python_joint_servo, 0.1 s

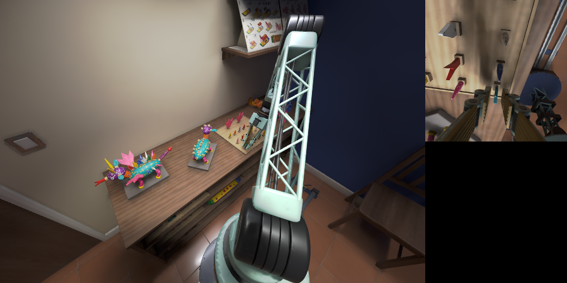R joints 57 57 96 19 55 -163, 474 -520 53, -1 50 -87, -100 -3 0, 26. Torso joints 220. Camera 44 159 832, 56 -45 -70, -63 -78 0
arm.servo_j([0.993, 0.993, 1.678, 0.326, 0.953, -2.847])
arm.gripper.move(0.026)
torso.move(0.220)

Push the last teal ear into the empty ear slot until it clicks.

arm.gripper.move(0.000)
